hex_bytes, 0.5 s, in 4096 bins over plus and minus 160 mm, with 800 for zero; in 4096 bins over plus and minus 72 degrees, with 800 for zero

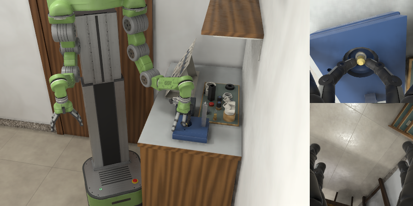R -474 1032 1398, 0 100 0, 95 0 30, 126, tips 18 -74 147, 18 74 147, -18 74 147, -18 -74 147. L 149 1095 1493, -1 100 2, 46 -1 89, 126, tips 18 99 131, 18 -102 130, -18 -15 147, -18 14 148. Base. Camera 1155, -1 54 84, 100 1 0

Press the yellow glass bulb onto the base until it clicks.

8008008008008008000008008008008008008008008008008008008008017FB7EA8008008000008008008008008008008007AD7DF8008687DF800800800
